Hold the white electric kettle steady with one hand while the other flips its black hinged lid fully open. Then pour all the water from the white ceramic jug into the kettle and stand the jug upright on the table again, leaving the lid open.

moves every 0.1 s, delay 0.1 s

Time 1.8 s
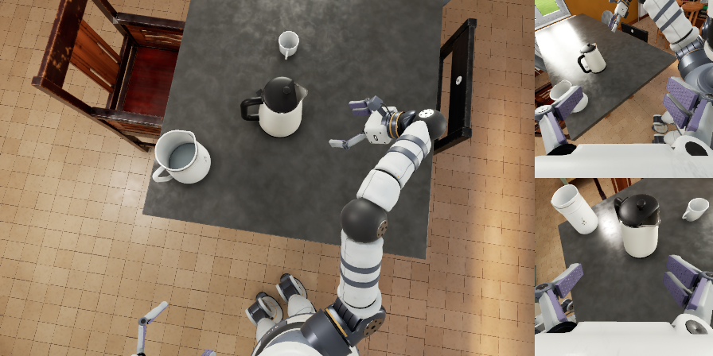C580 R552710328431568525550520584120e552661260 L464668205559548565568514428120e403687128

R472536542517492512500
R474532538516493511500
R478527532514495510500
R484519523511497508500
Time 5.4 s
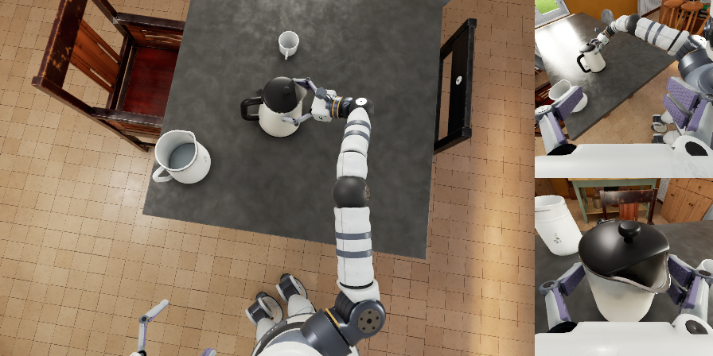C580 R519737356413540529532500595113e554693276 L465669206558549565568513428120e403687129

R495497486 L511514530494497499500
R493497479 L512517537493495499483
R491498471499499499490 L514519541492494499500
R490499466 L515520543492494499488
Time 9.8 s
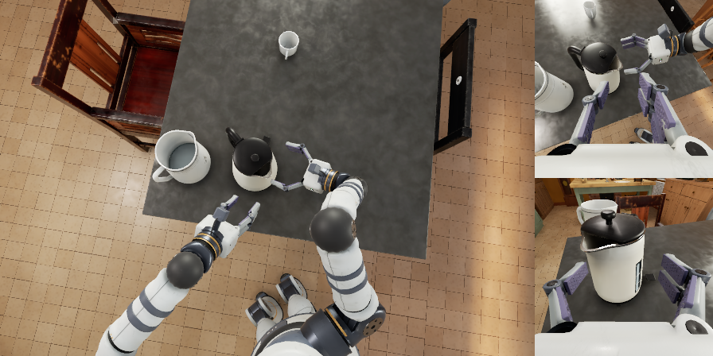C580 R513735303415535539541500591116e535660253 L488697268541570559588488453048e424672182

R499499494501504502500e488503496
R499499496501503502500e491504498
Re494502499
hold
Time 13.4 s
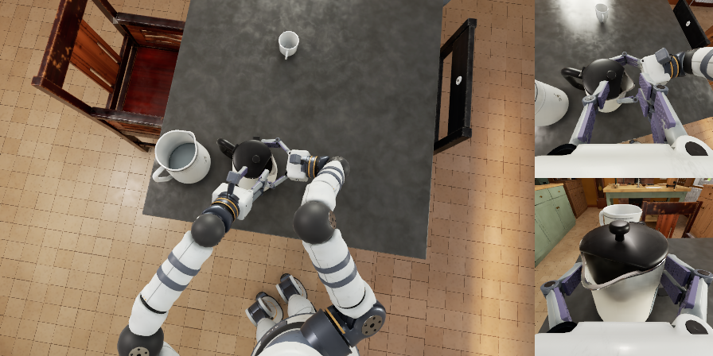C580 R498737305406533512513501599111e528669258 L494705291535569563593483467048e440677197

R502501498501485500490 L507513523501494499500
R501500498501486500490 L506512518501496500500
R500500498500487500490e509508509 L504510512501497500500
R501501498500489500490 L502508508
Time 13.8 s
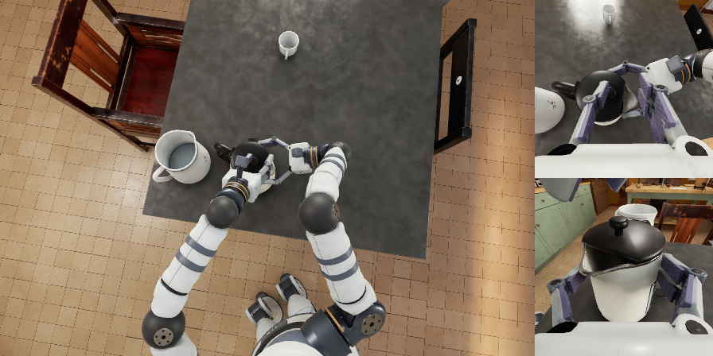C580 R499737305406533494494501600104e531674263 L497711300530569565595482474048e449680203

R501501498501492500490e510504507 L501505504
R500501498501494500490e510501505 L500503502
R498500499501497500490
R498500499501499500490 L500501500
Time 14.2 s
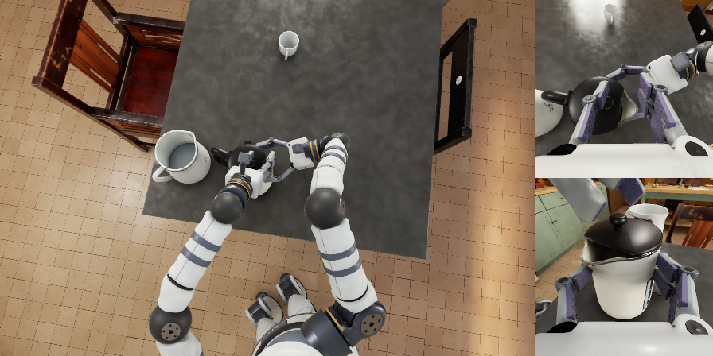C580 R500737305407533483482501598093e535676265 L498713303529569566595483476048e451682204

R498500500501500500490
R498500500500500500460
R498501500500500500490
R497501500500500500540
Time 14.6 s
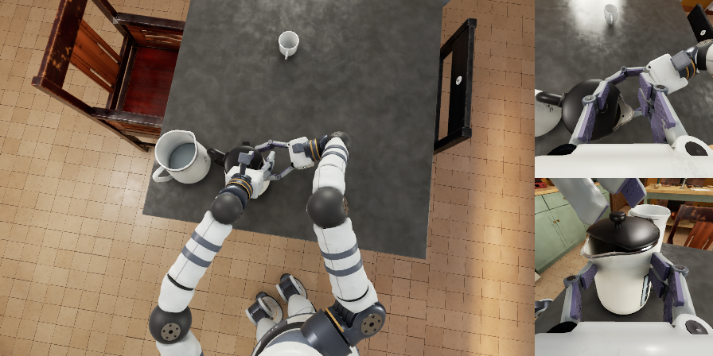C580 R500737305407532482481501598077e536676266 L498714303529569566595483476048e451682204

R497501499501500500540
R497500500501500500540
R500500500500500500540
R500500500500500500519
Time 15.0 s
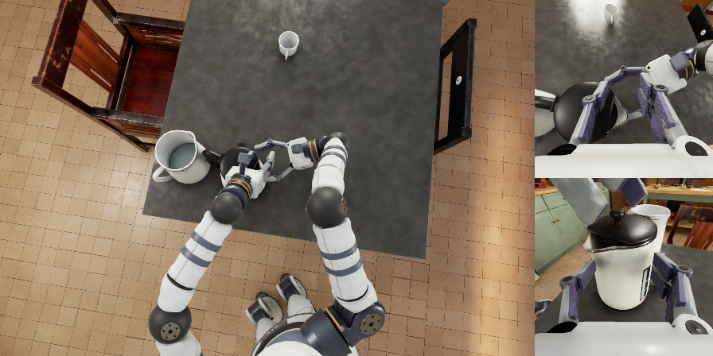C580 R499737305407532482481500598101e536676266 L498714303529569566595483476048e451682204

hold
hold
hold
hold
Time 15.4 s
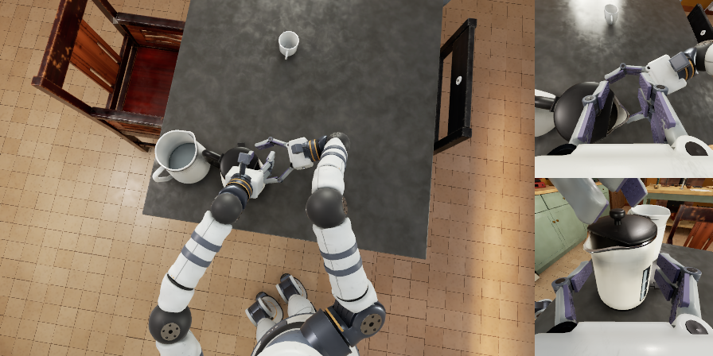C580 R499737305407532482481500598106e536676266 L498713303529569566595483476048e451682204

hold
R499500500500501500500 L499500500
R497500499500502500500 L498499499
R493499497500505500500 L495499498499500500500
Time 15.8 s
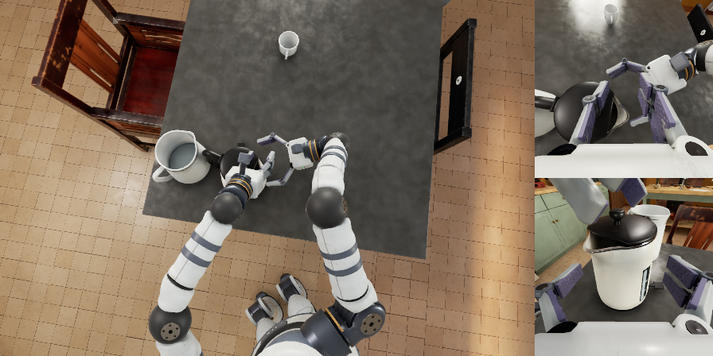C580 R499737305407532483482500598120e536676265 L497713303529569566595483476048e451682204

R489499495500508500500 L492498497499499500500
R486499494500510500500 L488498497499499500500
R486499494500511500500 L486498496499499500500
R487500495500510499500 L486500496
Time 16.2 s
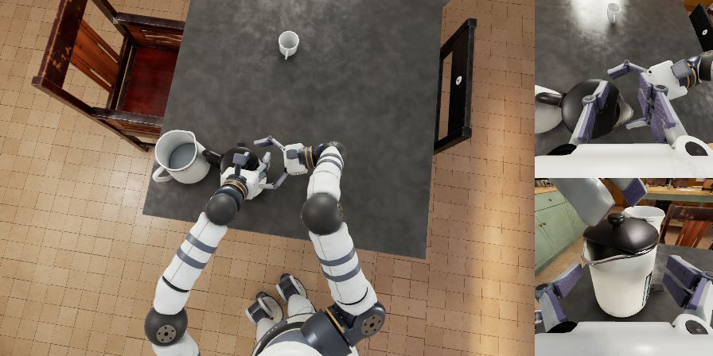C580 R495737303406532493493500600120e533672262 L494713302529570566596483477048e449682204

R488500497500509499500 L487501496499500500500
R490500498500506500500 L490502496
R494500499500504500500 L493501498
L497502499
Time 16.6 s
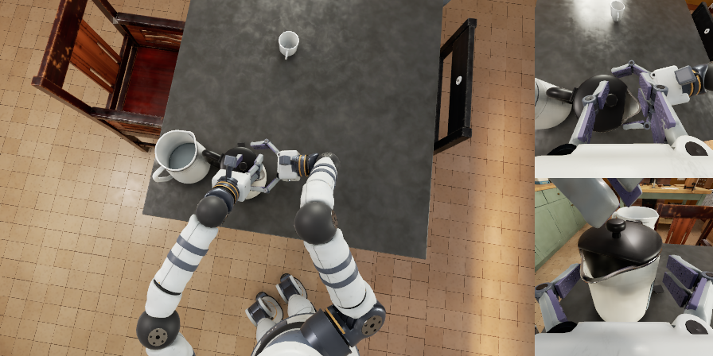C580 R490737302406533504504500600120e529668257 L489713300529570565596482477048e445682202

R499500500500501500500 L499501500
hold
hold
R500500500500500500490
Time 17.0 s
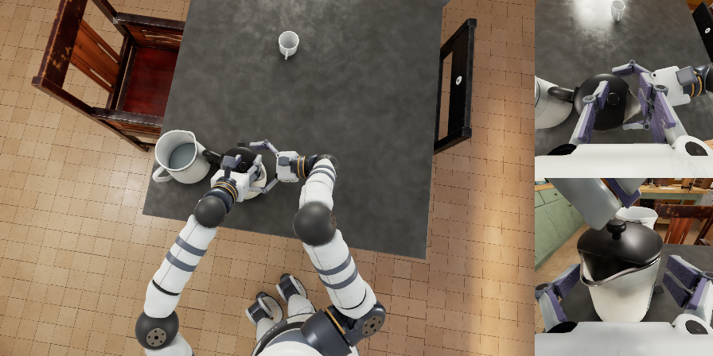C580 R490737302406533505506500600120e528668256 L489713300529570565596482477048e444682202

L500500500
hold
hold
hold
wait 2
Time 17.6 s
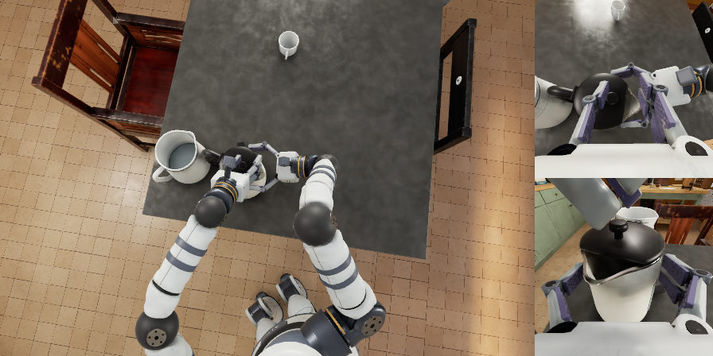C580 R490737301406533505505500600111e528668256 L489713300529570565596482477048e444682202

hold
R500500501500500500509
hold
hold
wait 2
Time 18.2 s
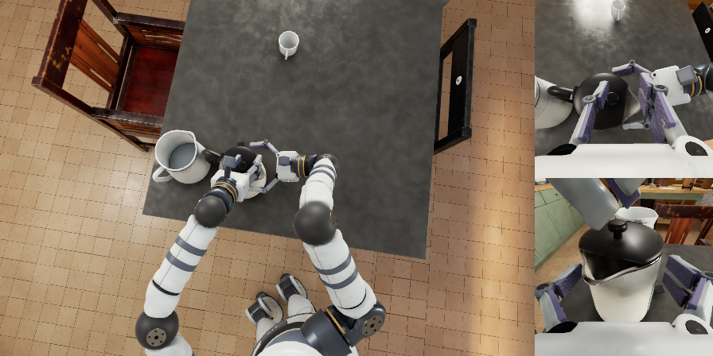C580 R490737302406533505505500600120e528668256 L489713300529570565596482477048e444682202

hold
R499500500 L499500500
R497500500 L497501500499499500500
R495500500 L494501499
R494501500 L492501498499498501500
L491501498499498501500
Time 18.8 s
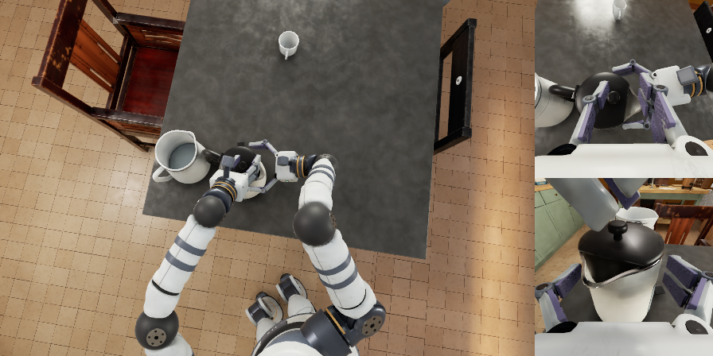C580 R489737302406533505505500600120e528668256 L488713300528571564596482478048e444682202

R498500500 L493501499498498501500
L496501500
L498500500
hold
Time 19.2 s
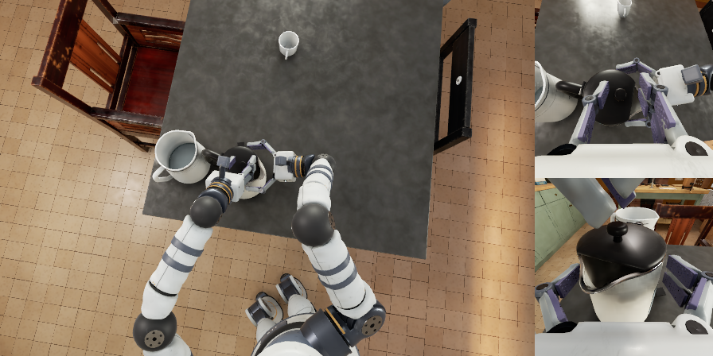C580 R488737302406533505505500600120e527668256 L485714299526573564597483480048e443681201

R500500500500500500485
hold
hold
hold
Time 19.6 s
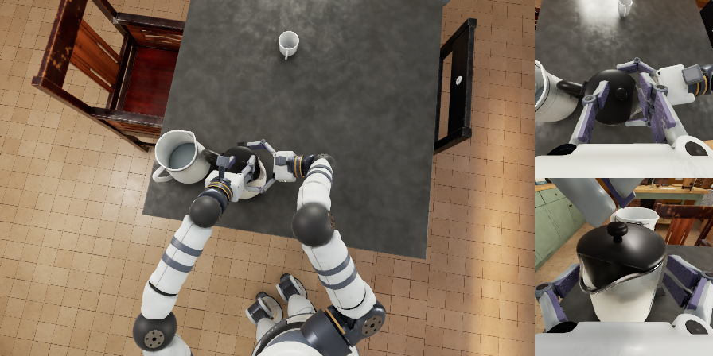C580 R488737302406533505505500600119e527668256 L485714299526573564597483480048e443681201

hold
hold
R499501501500501500492
hold
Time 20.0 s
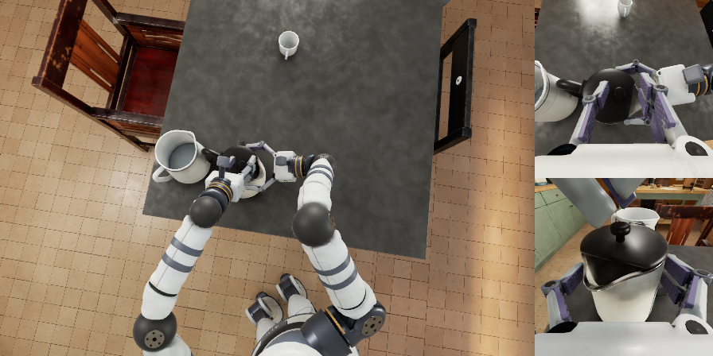C580 R488737301406532504505500600111e527668256 L485714299526573564597483480048e443681201

hold
L500502501
L500505501
L500510501
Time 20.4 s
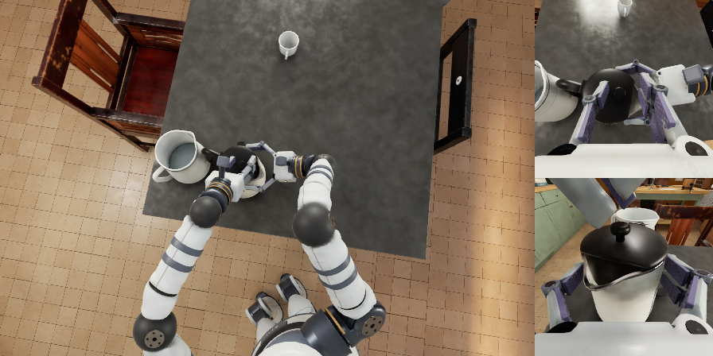C580 R488737301405532505505500600111e527668256 L485714299526573564597483480048e443681201

L499513501
L499514502
L498514502
L499511501
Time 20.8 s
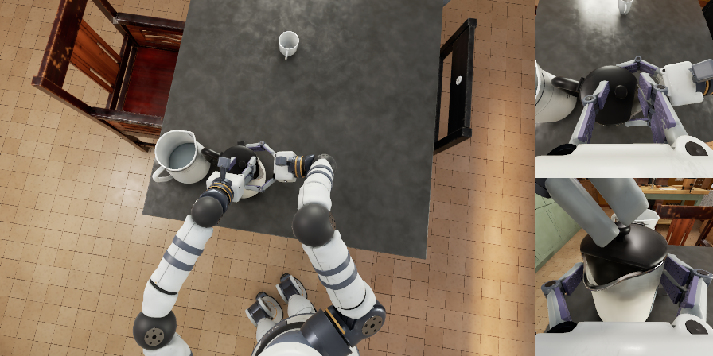C580 R488737301405532505505500600111e527668256 L485718300526573564597483480048e443683202

L499508501
hold
hold
hold
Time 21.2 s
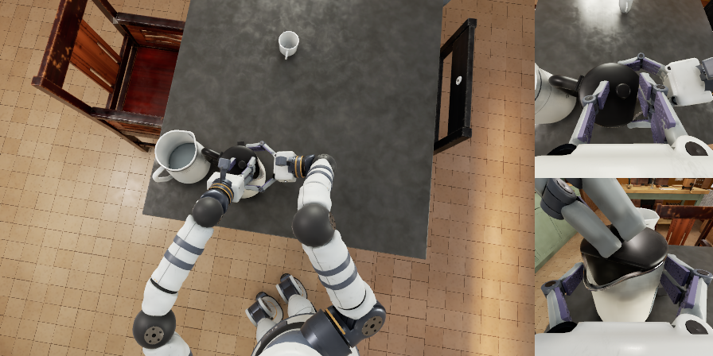C580 R488737301405532505505500600111e527668256 L484721300526572564597483480048e442684202

L500503501500500499460
L500503501500500499460
L500503501499500499460
hold
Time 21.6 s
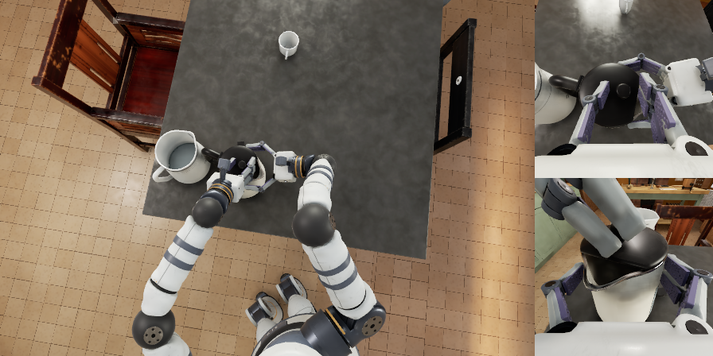C580 R488737301405532505505500600111e527668256 L484721300526572565597483480048e442684202

L502503500499500499460
L502503500499500500477
hold
hold
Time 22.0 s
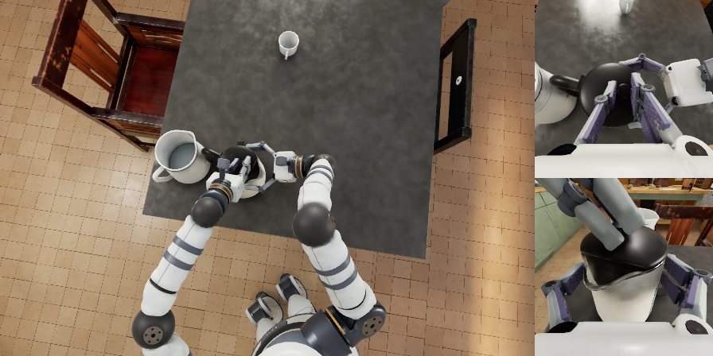C580 R488737301405532505505501600111e527668256 L484721300526572564597483481022e442684202

R499501501500500499504 L501503500499500499500
L501502501499500498500
L500500501498500495500
L499497501496500492500
L498494502496500490500
